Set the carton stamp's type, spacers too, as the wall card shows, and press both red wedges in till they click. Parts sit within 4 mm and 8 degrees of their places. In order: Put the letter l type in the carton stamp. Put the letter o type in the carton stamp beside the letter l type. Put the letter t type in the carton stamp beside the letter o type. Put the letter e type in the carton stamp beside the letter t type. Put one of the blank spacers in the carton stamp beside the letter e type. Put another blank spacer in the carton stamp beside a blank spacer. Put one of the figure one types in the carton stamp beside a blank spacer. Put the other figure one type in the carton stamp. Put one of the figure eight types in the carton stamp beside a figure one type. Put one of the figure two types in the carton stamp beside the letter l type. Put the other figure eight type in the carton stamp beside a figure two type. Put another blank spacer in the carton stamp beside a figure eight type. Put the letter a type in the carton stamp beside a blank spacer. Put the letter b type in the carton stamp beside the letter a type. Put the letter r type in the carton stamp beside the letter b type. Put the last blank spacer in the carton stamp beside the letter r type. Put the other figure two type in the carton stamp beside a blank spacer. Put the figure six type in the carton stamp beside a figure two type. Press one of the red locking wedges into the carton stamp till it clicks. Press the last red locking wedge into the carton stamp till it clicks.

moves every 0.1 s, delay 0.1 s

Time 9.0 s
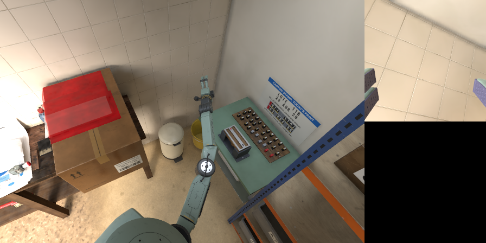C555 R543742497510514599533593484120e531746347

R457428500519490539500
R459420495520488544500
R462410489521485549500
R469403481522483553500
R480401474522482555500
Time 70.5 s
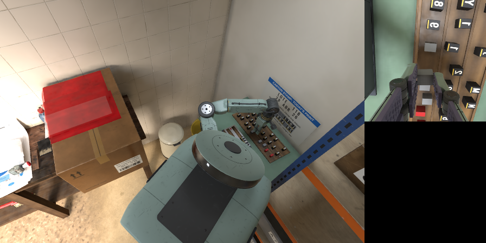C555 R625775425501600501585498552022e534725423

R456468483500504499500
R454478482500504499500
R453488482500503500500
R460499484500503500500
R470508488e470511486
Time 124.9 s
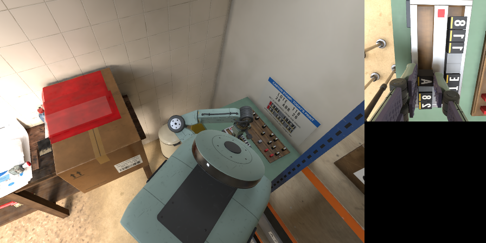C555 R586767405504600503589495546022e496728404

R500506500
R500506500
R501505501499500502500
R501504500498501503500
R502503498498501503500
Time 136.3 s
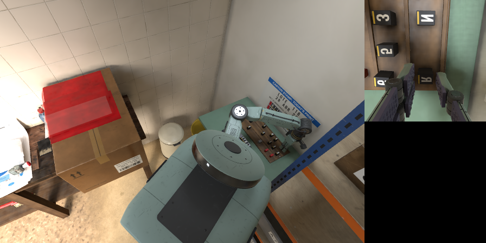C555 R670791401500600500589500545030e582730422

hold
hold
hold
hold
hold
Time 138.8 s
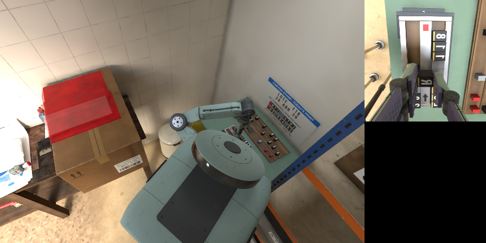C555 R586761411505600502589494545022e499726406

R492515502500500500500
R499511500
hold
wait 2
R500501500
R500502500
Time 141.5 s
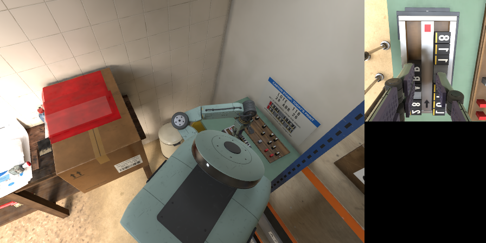C555 R591764411500600500589500545030e503724408

R560508505e555486523
R559516505
R554525504
R551533504
R539538504
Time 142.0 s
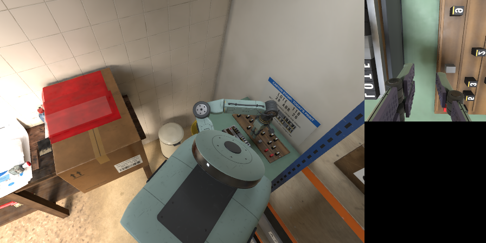C555 R621770414499600500589501545030e532719420

R527538503e524515510
R514532501e511512506
R505522501e502509503
R500512500
hold
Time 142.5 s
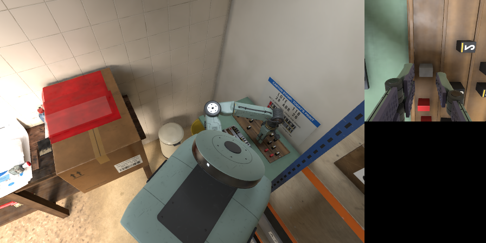C555 R633787415499600500589501545030e544725425

hold
R500500500
R500501500
R500504501
R501507501
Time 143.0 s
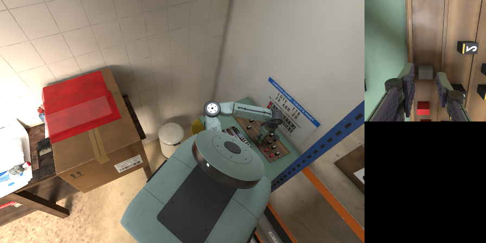C555 R633788415500600500589500545030e544726425

R501509500
R500510500
R500507500
R500503500
R500501500
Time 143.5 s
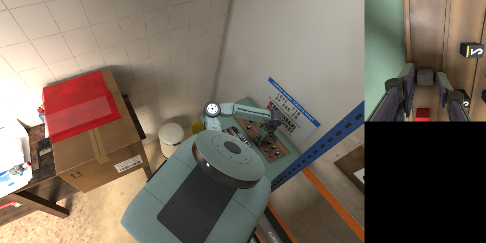C555 R634793415500600500589500545030e544728426

R500500500500500500487
hold
R500500500
hold
R500498500
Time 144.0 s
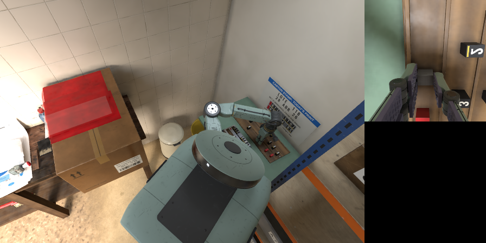C555 R633793415500600500589500545022e544728426

R500490500
R499478500
R493465500e491484494
R485457500
R473457500500500499500e474496494
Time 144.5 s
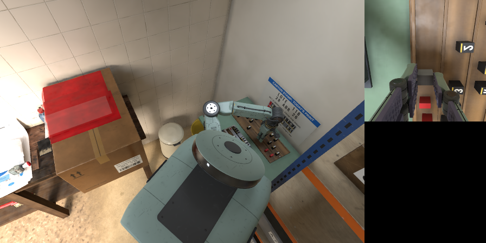C555 R632784415500600500589500545022e542725424

R463460500e464503494
R455465501500500499500
R453470500501500500500
R448478500501500500500e449494477
R445488500500500500500e447500474
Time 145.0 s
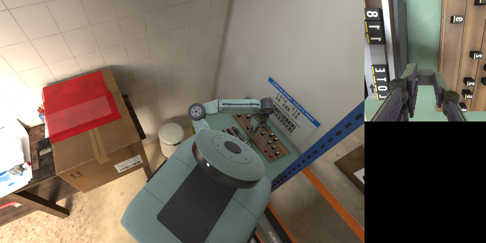C555 R613764415503600502589497545022e523723419

R443495500500500499500e446511473
R445500500e449517473
R455505500e459511473
R467510500500500500500e469510477
R482514500
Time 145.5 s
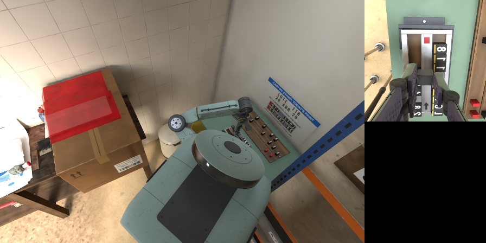C555 R584761415505600503589494545022e497727404

R493515500
R499510500
hold
hold
hold
R500501500
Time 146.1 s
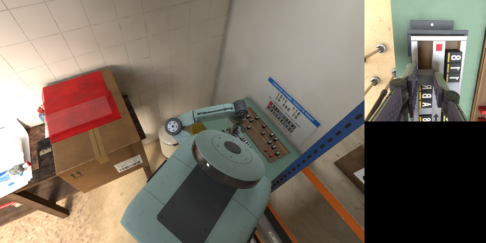C555 R581766415505600503589494545022e492731401

R501502499
R501503499
R500504499
R500506500
R500506500
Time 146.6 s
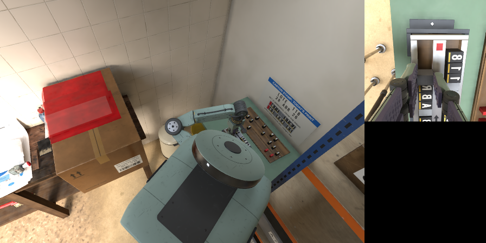C555 R581768415505600503589494545022e492731402

R500505500499500502500
R501505500498500504500
R502504500498500504500
R502502498498500502510
R502500498499500501508
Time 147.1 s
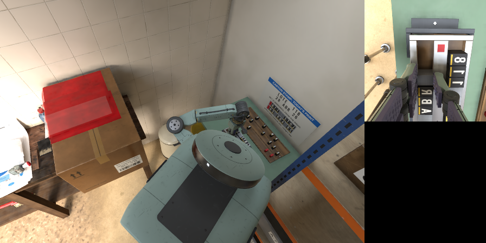C555 R581771415500600500589500545022e494731403

R501500499
hold
hold
hold
R501491500
R504483501
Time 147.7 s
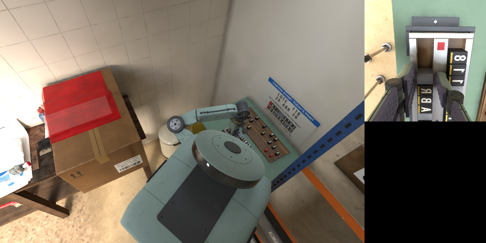C555 R582770414500600500589500545030e495730404

R516483504
R530490508
R545496513e541483523
R554500516500499500500e549484525
R557505516e552489524
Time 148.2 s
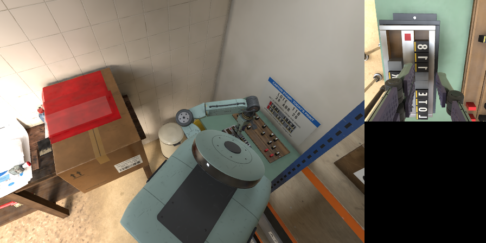C555 R597764418500600499589501545030e506724410

R556511516
R555517516501499499500
R554521515
R553523515
R552525515e547509511
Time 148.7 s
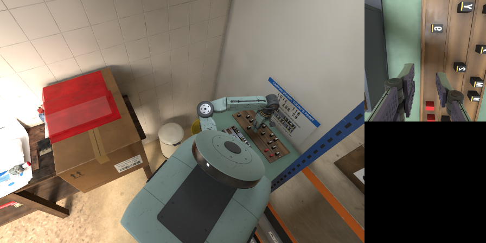C555 R623771426499600499588501547030e534722422

R542529512501499499500
R529531508
R515528505
R505521502
R500512500
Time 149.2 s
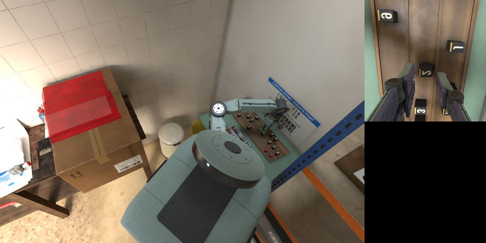C555 R642786431499600500588501548030e553729427

hold
hold
hold
R500503500
R500507500
R500510500
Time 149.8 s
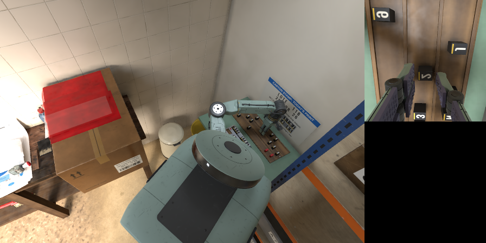C555 R642789431500600500588500547030e552731427

R500509500
R500507499
R500504500500500500487e499497499
Re500496499
hold
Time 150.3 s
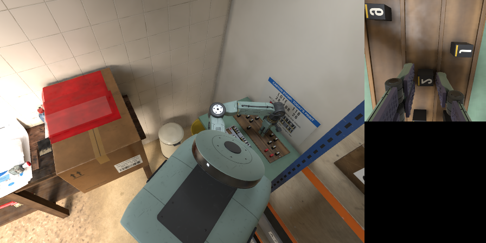C555 R642793431500600500588500547029e552732427

hold
R500498500
R500487499
R498474499
R489464498
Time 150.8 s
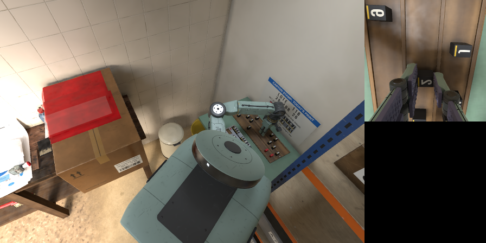C555 R642791431500600500588500547022e552731427

R478460496500500499500
R463462492e463481490
R451467490500501499500e452483487
R445470490e446487484
R444473490500501500500
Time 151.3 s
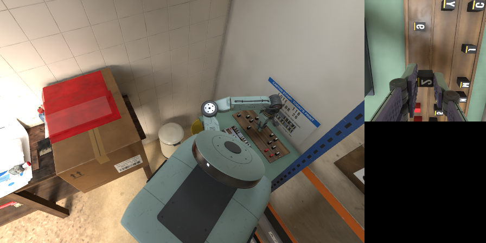C555 R628771428502600501588498547022e537722423

R442477489500501500500
R439482488
R439490488500501499500
R441498488e446514470
R449504489e455514471
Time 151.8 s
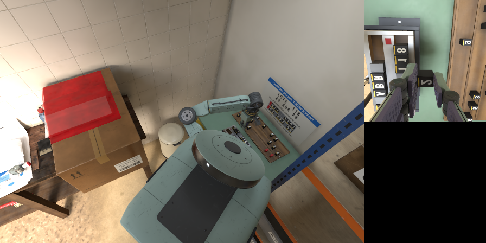C555 R600761423504600502589495546022e507723411

R460508492e464506471
R476513496500500500500e475500476
R490516498e488499487
R498512499e497500496
R500504500
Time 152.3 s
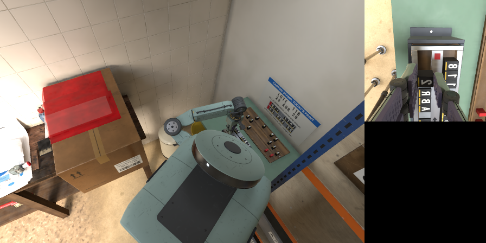C555 R579764419505600503589494545022e490726398

hold
hold
R500501500
R500502500
R500503500
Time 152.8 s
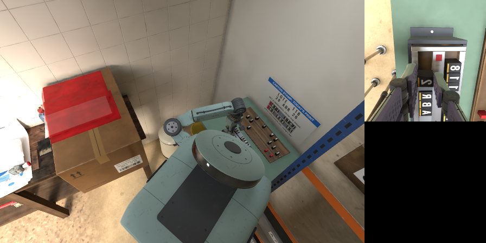C555 R579767419505600503589494545022e490726398

R500505500
R500506500
R500506500
R500505500499500502500
R501504500498500503500
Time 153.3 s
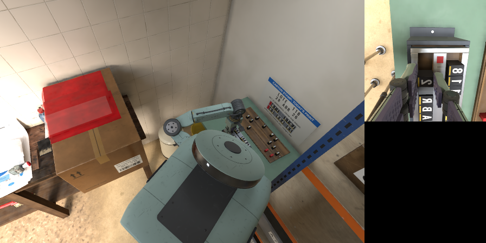C555 R579769419505600503589494545022e490727398

R501504499498500504500
R502502498498500503510
R501501498499500502508
hold
hold
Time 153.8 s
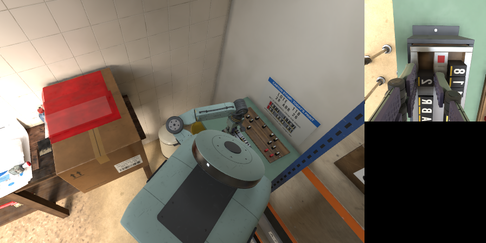C555 R579771418500600500589500545028e493726400

hold
hold
R502490500
R505482499
R518483494
R533490489500501500500e527482515
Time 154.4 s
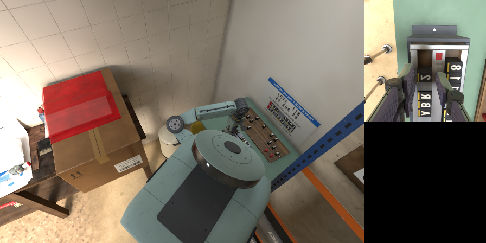C555 R580767418500600500589500545030e494724400

R548496485e539479521
R556499482500501500500e550489530
R559501481500502499500e556498533
R560503481e560506533
R560508481500501499500e563510529
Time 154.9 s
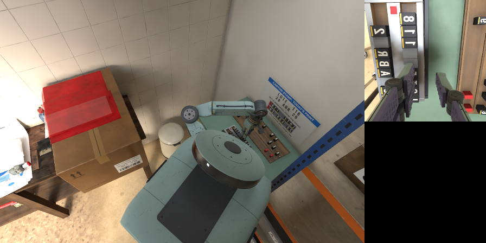C555 R602764411499600500590501544030e516717413

R559514480500501499500
R557518481500502499500
R557519482e561509511
R556520482500501499500e560519510
R554522483500502499500
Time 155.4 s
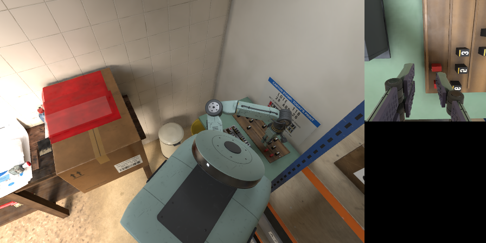C555 R636771400499600500591501541030e550720423

R546527485
R534531489
R518529494
R506522499
R501512501
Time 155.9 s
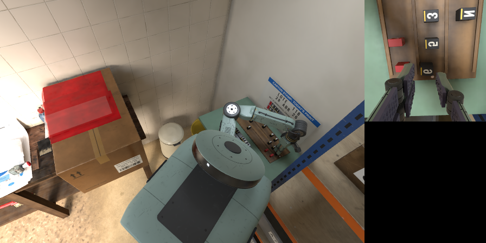C555 R657785393499600500592501539030e572728424

hold
hold
hold
R500504500501502500500
R499508500
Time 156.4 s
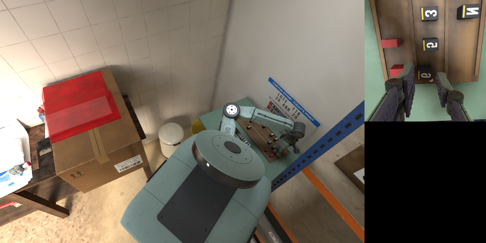C555 R657788393500600500592500539030e572730425

R499510500
R500509500e498502501
R500507500e499500500
R500504500500500500487
hold
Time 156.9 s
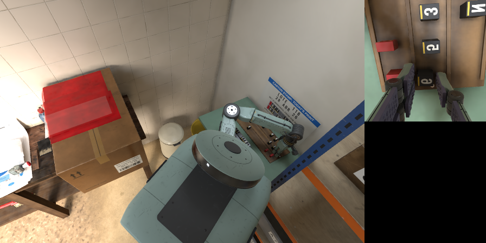C555 R657792393500600501593500538030e572731425

hold
hold
hold
hold
R500498500
R500488500
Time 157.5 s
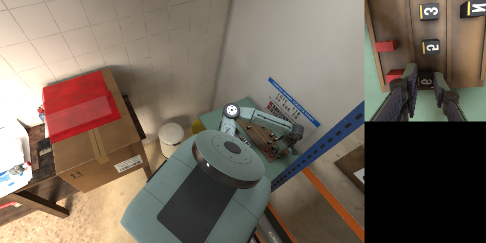C555 R657793393500600500593500538022e572731425

R499477501
R492468503
R483463507500500499500e480484499
R467466512e463483500
R455472516500499500500
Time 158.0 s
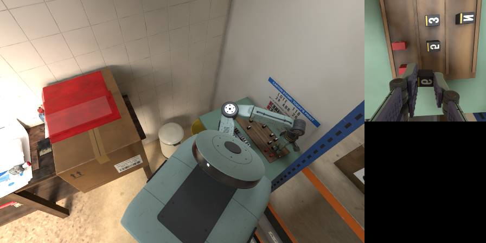C555 R654782394500600501593499538022e568726425

R448475519500498500500
R448476520500498500500
R448478519500498500500
R447478520500498500500
R445482520500498500500e445503487
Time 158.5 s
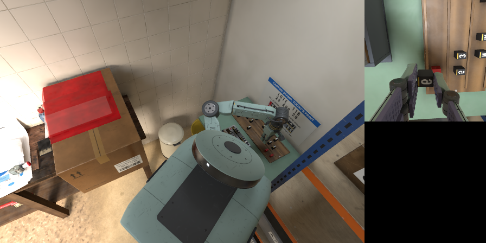C555 R628766404503600501591497540022e540723424

R444488521e445506484
R444494521500498500500e443501476
R444498521500498500500e443502471
R444500521500498500500e444498464
R446502520e451501464
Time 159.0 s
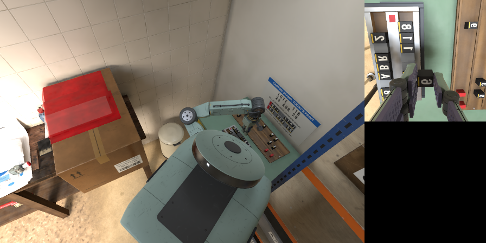C555 R598760415505600502590495543022e509726413

R454504517500499500500e461504469
R466508512501499500500e473499473
R481513507e484497482
R493515503e493501493
R500510501
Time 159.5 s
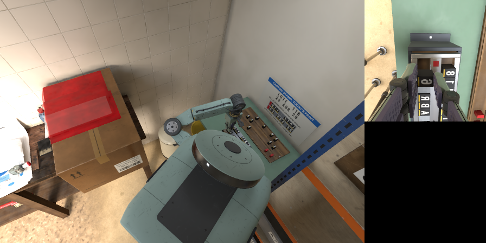C555 R578763422505600502589494545022e490726397

R500504500
hold
R500500500
hold
R500502499
R500503498
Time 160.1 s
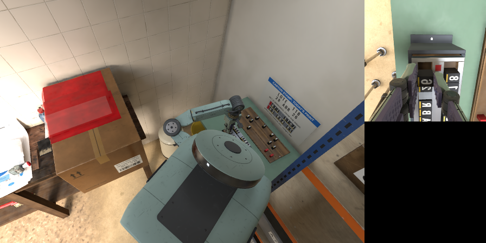C555 R577766422505600503589494545022e489727397

R501505498
R501505500
R500506500
R500506500499500501500
R501505500498499503500
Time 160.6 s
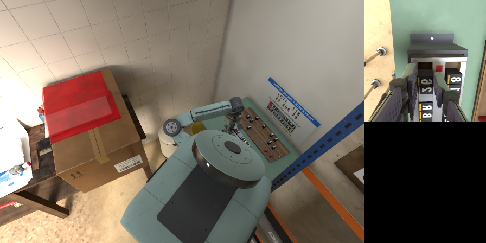C555 R577769422505600503589494545022e489728398

R501504500498499504500
R501503499499500503500
R501501498499500502510
R501500499499500501508
hold
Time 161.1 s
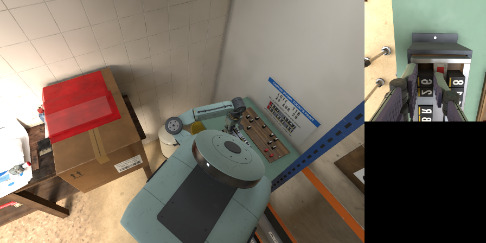C555 R578771421500600500589500546022e492727400

hold
hold
hold
R501491499
R505482498
R518483494
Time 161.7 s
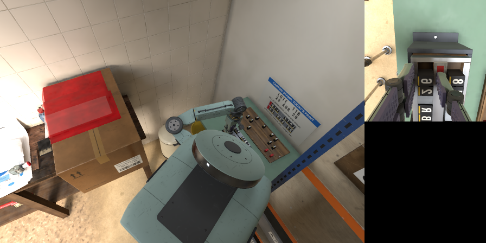C555 R578769421500600499589500546030e492726400

R533490489e526480513
R546496484
R555498480e547490529
R558501479e553499533
R559504479500501499500e557500530
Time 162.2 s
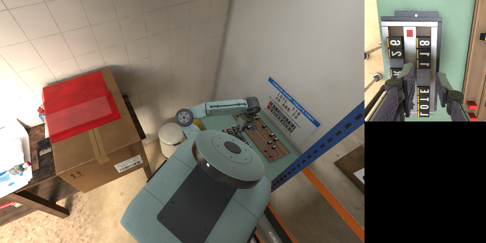C555 R597764415499600500589501546030e508718409

R556511480e557508528
R555518481e557511524
R553525482
R551530482
R540534486501501499500
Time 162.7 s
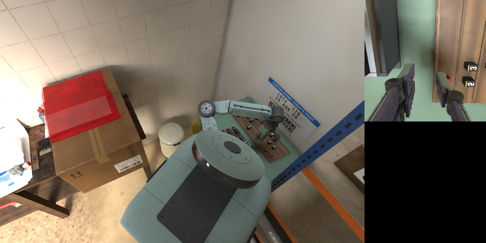C555 R627771404499600499589501545030e539720422

R529535490
R516531495e516510504
R506523498
R500512500
hold
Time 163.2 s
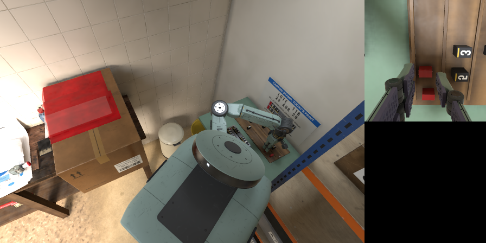C555 R640787399499600500590501544030e554725425

hold
hold
R500504500500499500500
R500508500500498500500
R500510500
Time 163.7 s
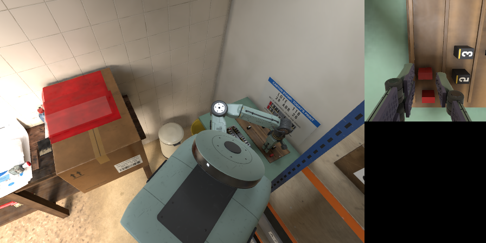C555 R640789399500600500590500545030e554726426

R500509500
R500506500
R500504501500500500482
hold
hold
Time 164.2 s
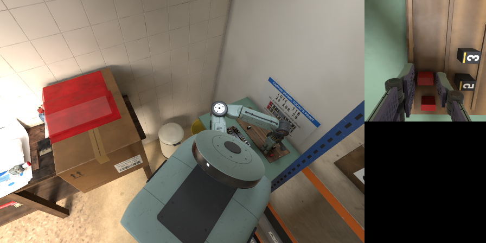C555 R640793399500600500589500545028e554728426

hold
hold
hold
R500498500
R500487500
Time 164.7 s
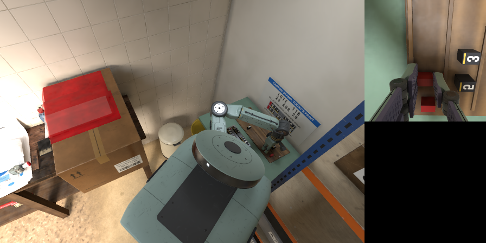C555 R640793399500600500589500546021e554728426

R499475500
R491464505e487483494
R480459511
R467461519500500499500
R457466524
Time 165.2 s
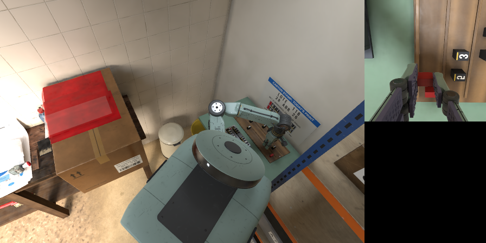C555 R636779402500600500589499545021e549722424

R451469527500500499500
R450471528e449499486
R449477529501500500500e450502484
R447484530501500500500e452508483
R445492531e451515482
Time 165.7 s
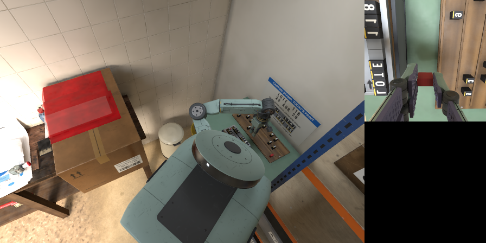C555 R615764414503600501589497545021e522721418

R446498531500500500500e454516480
R453504527501500500500e459506476
R463508521501500500500e468500477
R478513512e480503486
R492516505
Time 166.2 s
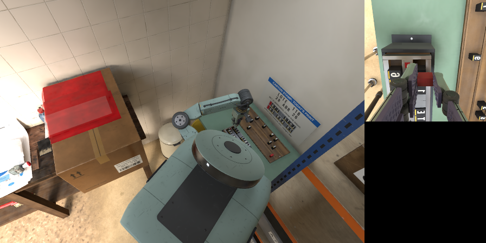C555 R587762429505600502589495545021e500726407

R499512501
hold
hold
R500500500
hold
